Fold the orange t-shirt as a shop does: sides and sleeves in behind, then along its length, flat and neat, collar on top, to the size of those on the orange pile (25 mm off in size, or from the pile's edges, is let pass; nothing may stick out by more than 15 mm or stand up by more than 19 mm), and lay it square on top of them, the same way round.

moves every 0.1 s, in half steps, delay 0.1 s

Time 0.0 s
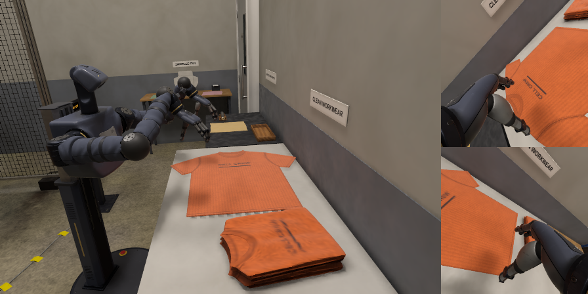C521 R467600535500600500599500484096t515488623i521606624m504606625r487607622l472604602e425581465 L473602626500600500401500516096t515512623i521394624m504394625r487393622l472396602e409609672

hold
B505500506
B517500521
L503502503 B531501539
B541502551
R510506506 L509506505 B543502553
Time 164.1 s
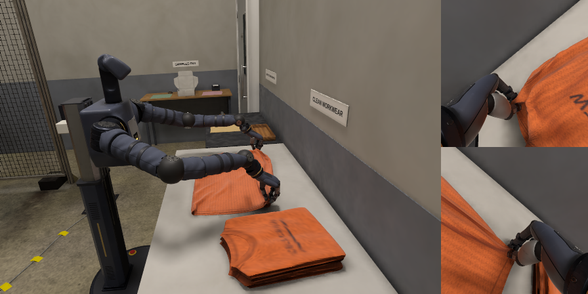C521 R544660504500600500600500505002t515534625i522550626m505551626r488547622l472549609e454600457 L548663650500600500400500494000t515465624i520450625m506450625r487453621l472451609e445612654

R484478500 L496466515
R483478499 L490462515
R483476499 L484462516
R481474497 L480462514t504468486
R480474499 L477462512
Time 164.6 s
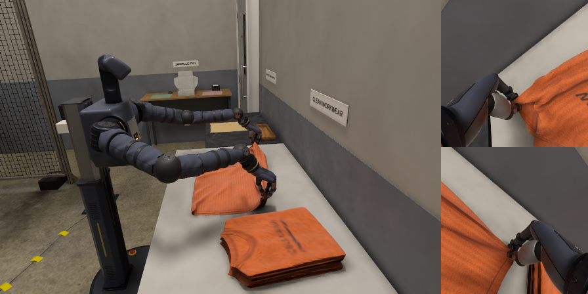C521 R540654504500600500600500505002t515534625i522550626m505551626r488547622l472549609e452597453 L546653654500600500400500494000t515466625i521451625m506451625r487453621l472451609e442609659

R480474499 L475460508
R480474499 L473462504
R477474499 L472462502
R477474499 L469464503
R477474499 L467464501
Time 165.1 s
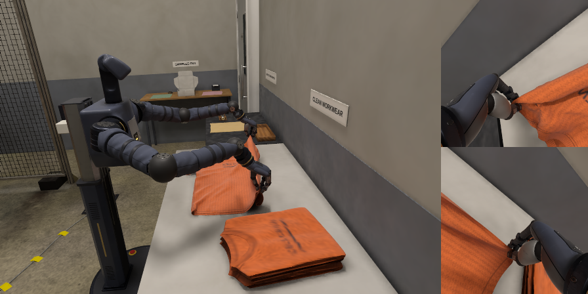C521 R535647504500600500600500505002t515534625i522550626m505551626r488547622l472549609e449594449 L540644656500600500400500494000t515466625i521451625m506451625r487453621l472451609e437607667

R479474498 L466464500
R477474499 L463464500
R477474499 L463464500
R479474498 L464464499e479482524
R479474498 L464464499
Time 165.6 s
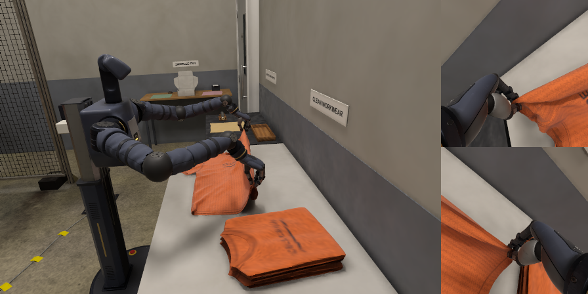C521 R528639504500600500600500505002t515534625i522550626m505551626r488547622l472549609e446591445 L530633656500600500400500494000t515466625i521451625m506451625r487453621l472451609e430605674

R479474498 L467464498
R480474499 L469466500
R482476500 L470466501
R480478499 L472468500
R480478499 L473470498
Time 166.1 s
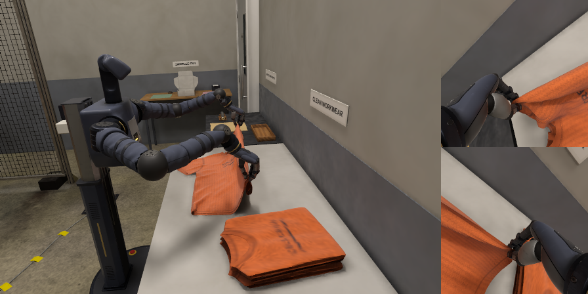C521 R522632503500600500600500505002t515534625i522550626m505551626r488547622l472549609e444588442 L521623656500600500400500494000t515466625i521451625m506451625r487453621l472451609e424601679

R483480499 L473472498
R486480498 L474472499
R486482498 L477474499
R484484500 L480476499
R487484500 L482478500
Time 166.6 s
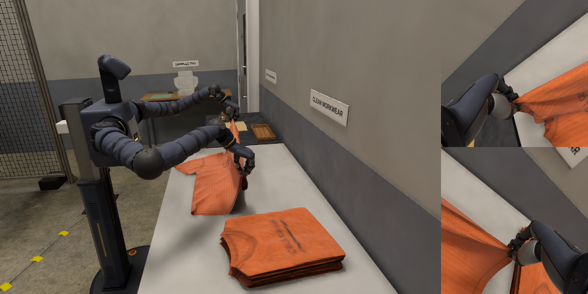C521 R518627503500600500600500505002t515534625i522550626m505551626r488547622l472549609e442586439 L513616655500600500400500494000t515466625i521451625m506451625r487453621l472451609e421599682

R490486499 L483482499
R491488498 L486484498
R493490499 L489486501
hold
R497498500 L497498500
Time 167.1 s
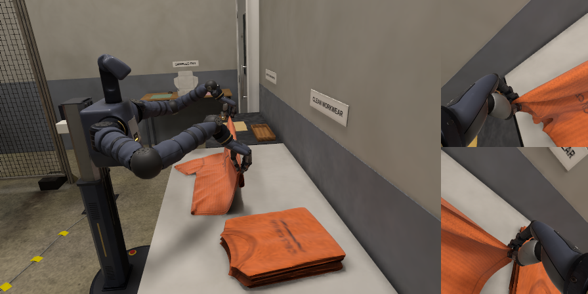C521 R515624503500600500600500505002t515534625i522550626m505551626r488547622l472549609e440585438 L509611655500600500400500494000t515466625i521451625m506451625r487453621l472451609e419597684

hold
hold
hold
hold
hold
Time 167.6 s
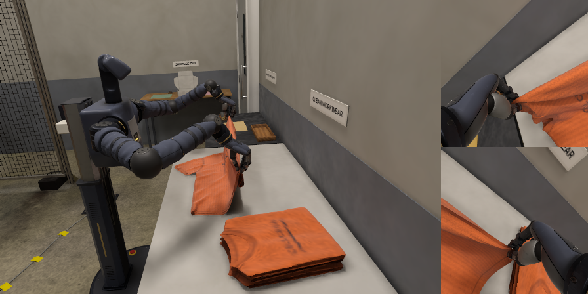C521 R515623503500600500600500505002t515534625i522550626m505551626r488547622l472549609e440585438 L509611655500600500400500494000t515466625i521451625m506451625r487453621l472451609e419597684

hold
hold
R500500500
hold
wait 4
L500500506
